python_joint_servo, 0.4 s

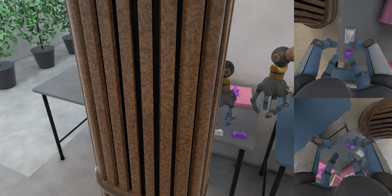R joints 69 67 -128 105 54 -64 -48, 501 -339 189, 0 0 -100, -18 98 0, 53, tips 0 -37 179, 36 0 179, 0 36 179, -36 0 178. L joints 15 27 -88 81 30 -80 -55, 448 -140 112, -3 -7 -100, 56 83 -7, 53, tips 0 36 179, 37 0 179, 0 -37 179, -36 0 179. Torso joints 681. Base. Camera -610 -245 858, 76 39 -52, 43 -90 -3
right.servo_j([1.205, 1.163, -2.232, 1.835, 0.938, -1.117, -0.832])
right.gripper.move(0.053)
right.move_thumb(0.000, -0.037, 0.179)
right.move_index(0.036, 0.000, 0.179)
right.move_middle(0.000, 0.036, 0.179)
right.move_ring(-0.036, 0.000, 0.178)
left.servo_j([0.256, 0.478, -1.534, 1.415, 0.527, -1.395, -0.958])
left.gripper.move(0.053)
left.move_thumb(0.000, 0.036, 0.179)
left.move_index(0.037, 0.000, 0.179)
left.move_middle(0.000, -0.037, 0.179)
left.move_ring(-0.036, 0.000, 0.179)
torso.move(0.681)
base.move(0.000, 0.000, 0.000)

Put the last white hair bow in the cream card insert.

right.servo_j([1.206, 1.164, -2.233, 1.837, 0.937, -1.117, -0.831])
left.servo_j([0.174, 0.508, -1.500, 1.267, 0.519, -1.334, -0.976])
left.move_index(0.036, 0.000, 0.179)
left.move_middle(0.000, -0.036, 0.178)
